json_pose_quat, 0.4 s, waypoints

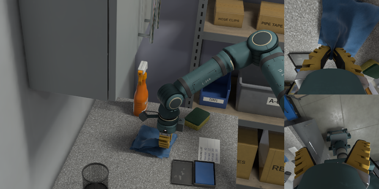R 459 75 248, 0 0 -100, 0 -100 0, 87. L 203 605 48, 2 0 -100, 100 5 2, 5. Camera -905 384 1058, 78 22 -59, 31 -95 5
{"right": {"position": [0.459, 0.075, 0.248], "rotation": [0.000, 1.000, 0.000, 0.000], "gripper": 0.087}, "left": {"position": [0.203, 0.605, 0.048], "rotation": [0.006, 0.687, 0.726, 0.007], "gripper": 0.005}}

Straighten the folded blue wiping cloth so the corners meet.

{"left": {"gripper": 0.040}}
